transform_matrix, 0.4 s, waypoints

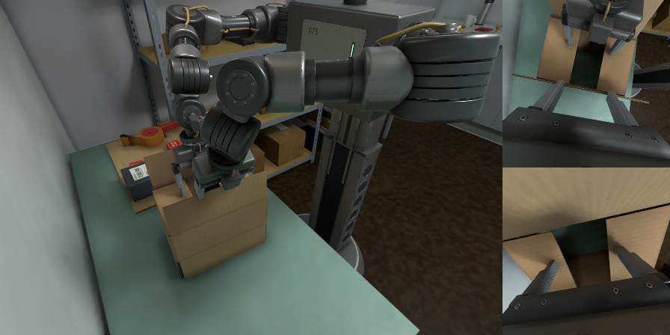R 570 -14 204, 2 14 -99, -99 14 0, 110. L 588 110 294, -7 -42 -90, -99 16 0, 79. Base. Camera 797 508 695, -47 -63 -62, -79 61 -2
right matrix: -0.140 -0.990 0.024 0.570 -0.980 0.142 0.139 -0.014 -0.141 -0.004 -0.990 0.204; gripper: 0.110
left matrix: -0.143 -0.987 -0.068 0.588 -0.892 0.158 -0.424 0.110 0.429 0.000 -0.903 0.294; gripper: 0.079
base: 0.000 0.000 0.000

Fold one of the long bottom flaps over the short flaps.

right matrix: -0.142 -0.990 0.020 0.570 -0.980 0.144 0.140 -0.014 -0.141 0.000 -0.990 0.202
left matrix: -0.137 -0.989 -0.060 0.580 -0.895 0.149 -0.421 0.066 0.425 -0.004 -0.905 0.274
base: 0.000 0.000 -0.001
